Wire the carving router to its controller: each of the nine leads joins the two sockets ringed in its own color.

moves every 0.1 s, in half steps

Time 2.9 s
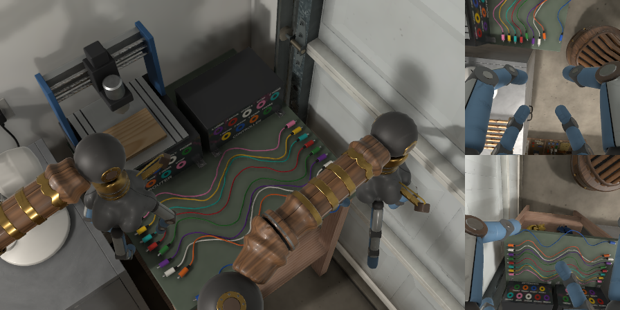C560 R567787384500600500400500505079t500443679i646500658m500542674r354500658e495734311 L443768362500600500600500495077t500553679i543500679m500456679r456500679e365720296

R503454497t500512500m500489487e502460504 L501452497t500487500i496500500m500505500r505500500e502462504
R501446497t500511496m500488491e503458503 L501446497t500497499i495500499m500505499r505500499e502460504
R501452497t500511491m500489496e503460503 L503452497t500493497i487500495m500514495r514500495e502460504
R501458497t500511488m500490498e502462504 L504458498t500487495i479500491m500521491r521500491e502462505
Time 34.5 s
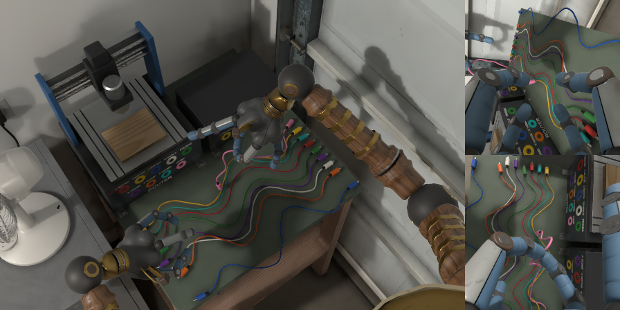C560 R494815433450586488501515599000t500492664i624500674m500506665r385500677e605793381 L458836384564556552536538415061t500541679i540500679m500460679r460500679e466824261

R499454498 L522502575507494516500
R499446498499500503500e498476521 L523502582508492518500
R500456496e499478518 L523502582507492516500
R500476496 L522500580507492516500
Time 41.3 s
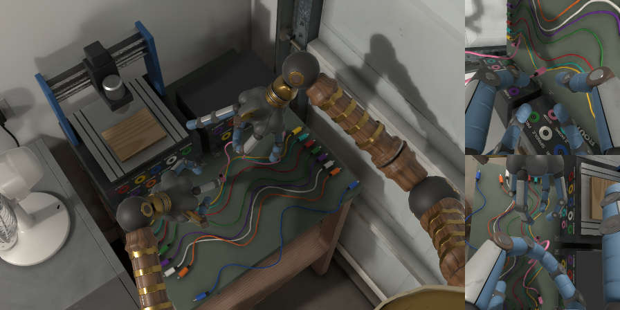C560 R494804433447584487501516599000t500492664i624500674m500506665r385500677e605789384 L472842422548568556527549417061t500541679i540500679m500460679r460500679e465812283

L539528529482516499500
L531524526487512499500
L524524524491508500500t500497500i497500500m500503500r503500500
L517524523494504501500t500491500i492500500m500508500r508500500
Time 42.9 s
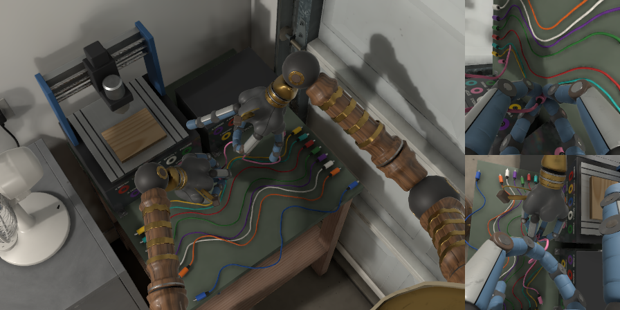C560 R494804434447584487501516599000t500492664i624500674m500506665r385500677e605789384 L482855435554574540517537409009t500514677i515501677m499485677r486500677e466794304

hold
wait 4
R500502500t500508493i504500498m500489490r497500499 L498496496
R501506506t500498497i513500491m500501495r485500492 L498496496502502504500
R502510519t500487498i519500486m500515498r479500488 L498494496503510521500
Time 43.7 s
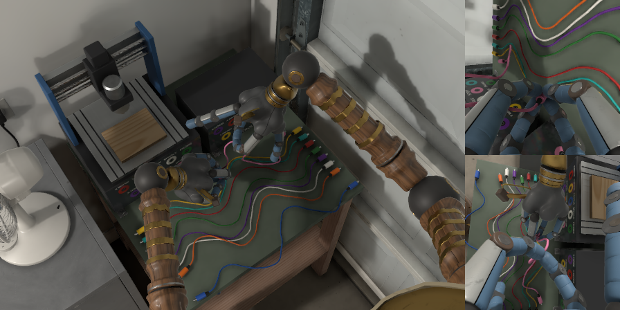C560 R494805435447584487501516599000t500491664i628500672m500507664r380500675e605789384 L482854435554574540516537409009t500514677i515501677m499485677r486500677e466794304

R506512533502502499500t500484499i514500490m500519499r480500487 L497492497504520540500
R509514544t500486501i508500493r484500488 L497490499507526550500t500486491m502519489r519501488
R508514547502500499500i506500495r489500491 L497492499507526550500t500487493m501519489r518500489
R504506529t500498500i505500496 L498492501507526550500t500485491i479499487m501522487r520500487
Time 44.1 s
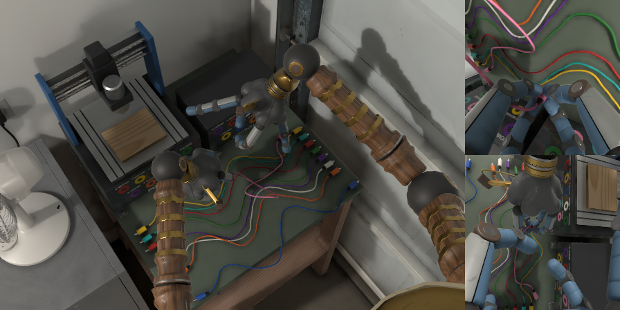C560 R496809444448584487501515599031t500474663i640500663m500525662r357500660e604787386 L480854435533587536487542410009t500514677i515501677m499485677r486500677e466794305

R501500506 L497490499507526550500t500483489i476499484m501524484r523500484
R498498496i503500497 L497490497507526550500t500481488i473499482m501527482r526500482
L497494497507524550500
L497496499507524551500
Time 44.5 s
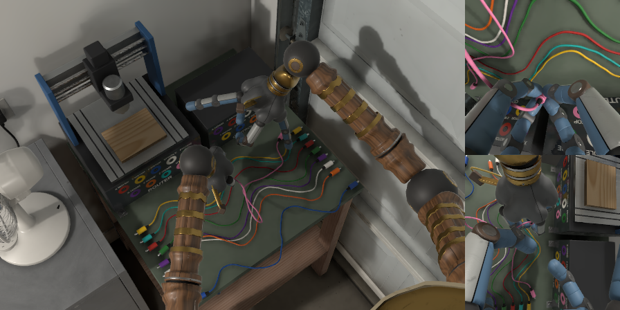C560 R496809445448584488501515599032t500474663i645500658m500526663r354500658e604786386 L479853436506593537455535418008t500513677i514501676m499485677r486500676e468794305

L497496497507526551500
L496498495507526550500
L495502493507526550500
L493504494507524550500
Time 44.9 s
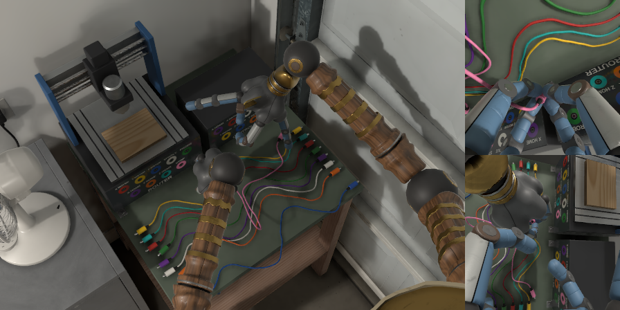C560 R496809445448584488501515599032t500474663i646500658m500526663r354500658e604786386 L477853436479588543429516432008t500513677i514501676m499485677r486500676e468797303

L493506494507524550500
L490506493507526550500
L490506493507526550500
L490508493508524549500
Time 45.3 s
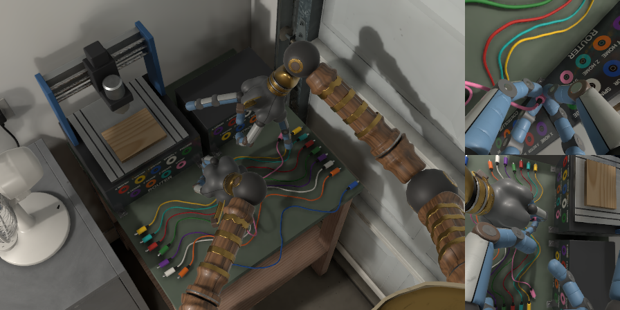C560 R496809445448584488501515599032t500474663i646500658m500526663r354500658e604786386 L474854435458573554416490447008t500513677i514501676m499485677r486500676e468801299

L488508492508524549500
L487510495507526550500
L481514497507526550500
L476522500508524549500e488504488
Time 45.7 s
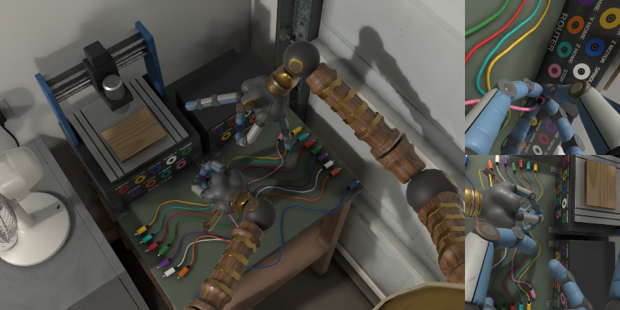C560 R496809445448584488501515599032t500474663i646500658m500526663r354500658e604786386 L471856436446551567416460463008t500513677i514501676m499485677r486500676e466805294

L467526504508524549500
L461530506508524547500
L461530506506524543500
L477518502505516526500
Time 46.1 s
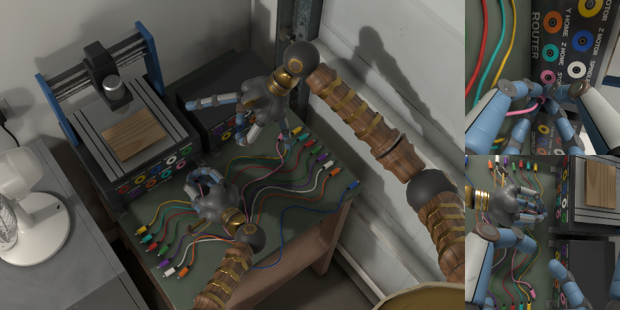C560 R496809445448584488501515599032t500474663i646500658m500526663r354500658e604786386 L463862438445527579430434474008t500513677i514501676m499485677r486500676e464805292

hold
L498498496500500500500t500484490i476499485m501524485r523500485
Lt500488492i482499489m501519489r518500489
hold
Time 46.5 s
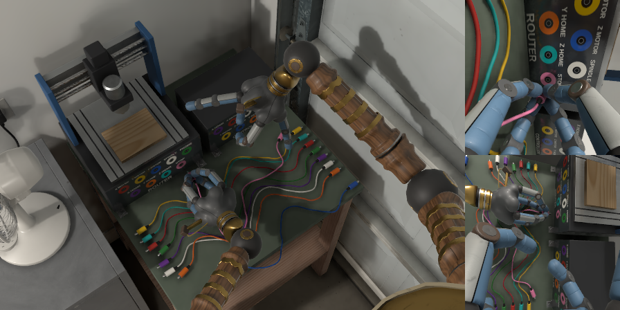C560 R496809445448584488501515599032t500474663i646500658m500526663r354500658e604786386 L462862438446525580432431475009t500514677i515501677m499485677r486500677e463805292

hold
hold
R498496495
hold
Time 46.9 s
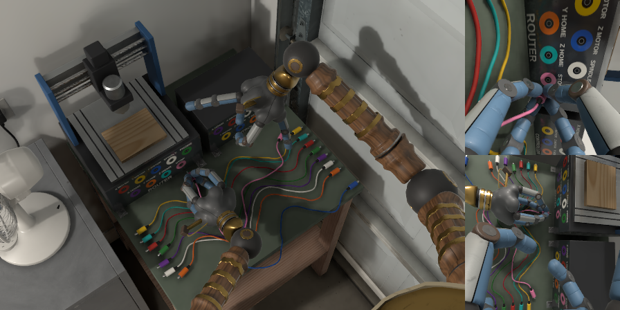C560 R495809445448584488501515599032t500474663i646500658m500526663r354500658e604786386 L462863438446525580432431475009t500514677i515501677m499485677r486500677e463805292

R498498496
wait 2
L491498508
L483498521500498500500
L481498526
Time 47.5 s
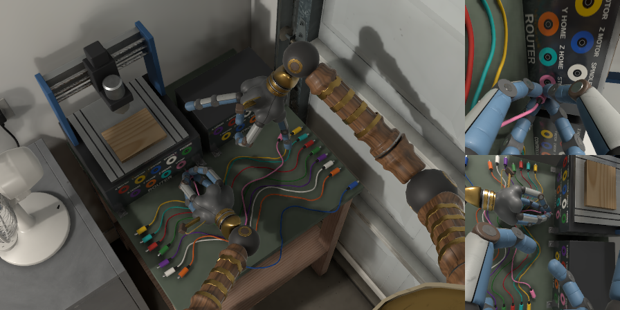C560 R495809445448584488501515599032t500474663i646500658m500526663r354500658e603786386 L460863441445525580432431475009t500514677i515501677m499485677r486500677e464804294

L482496523t500486492i480499488m502520488r520500488
L482496519t500487493i482499489m502519489r518500489
L487496515
L487494510502498499500t500486492i480499488m501521488r519500488
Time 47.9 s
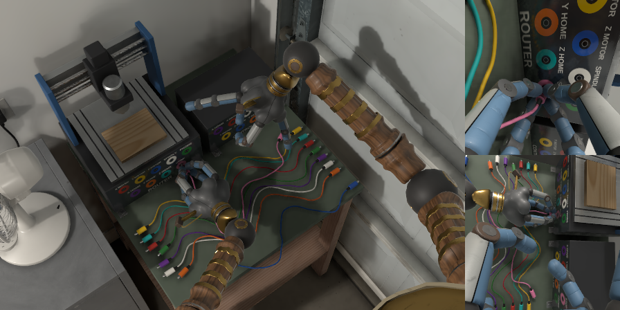C560 R495809445448584488501515599032t500474663i646500658m500526663r354500658e603786386 L457863445445525580432431475009t500514677i515501676m499485677r486500677e467801298

L492494508t500484490i477500486m501523485r522500485
Lt500483488i475500483m501526482r525500482
Lt500482488i474500482m501528481r526500481
hold
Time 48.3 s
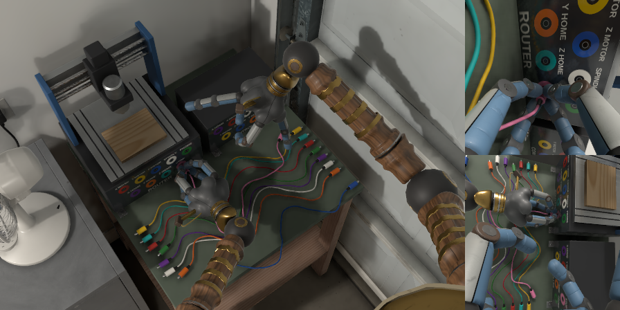C560 R495809445448584488501515599032t500474663i646500658m500526663r354500658e603786386 L457863445444525579432432474008t500513677i514501676m499485677r486500676e468800299

L493496505m501527482r526500482
L491496508
L488498512
L487498515500502500500
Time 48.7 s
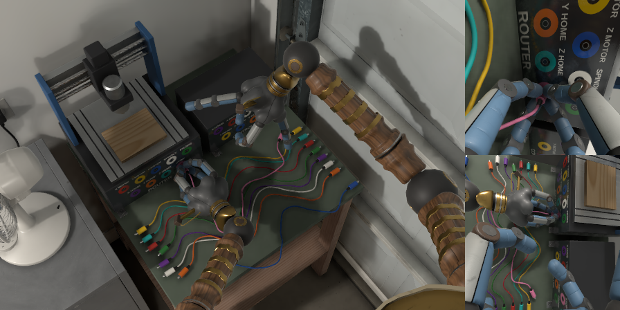C560 R495809445448584488501515599032t500474663i646500658m500526663r354500658e603786386 L456863446444525579432432474008t500513677i514501676m499486676r486500676e468800300

L489498514497502497500
L487498519494500496500
L486500522498494501500
L486502524506490504500
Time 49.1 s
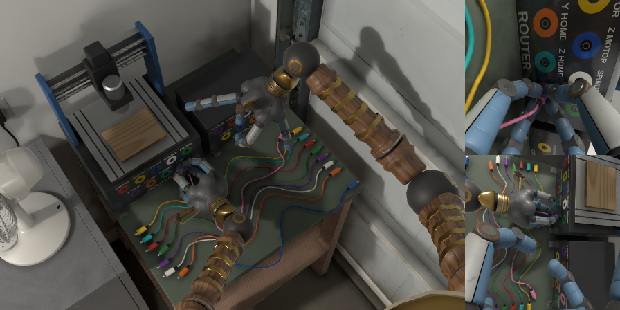C560 R495809444448584488501515599032t500474663i646500658m500526663r354500658e603786386 L456863447443527578432432474008t500514677i514501676m499486676r487500676e470798302

L484504522511498506500
L482506519510510507500
L477502517501516502500
L477498517494516496500
